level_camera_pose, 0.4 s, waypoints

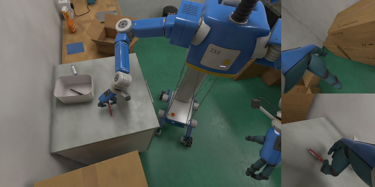R -161 802 396, 0 100 0, -95 0 -32, 12, tips 18 28 106, 18 66 108, 6 44 74. L 388 523 79, 0 100 0, 30 0 95, 96, tips 15 12 123, 21 -106 124, 4 -106 125. Base. Camera 1731, 3 86 51, 100 -4 0
R460700349500600500405500468012t500500500i500500500m500500500 L597631270500600500530500595096t500500500i500500500m500500500 B500500500

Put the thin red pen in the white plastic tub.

R460709349500600500405500468013i500501500
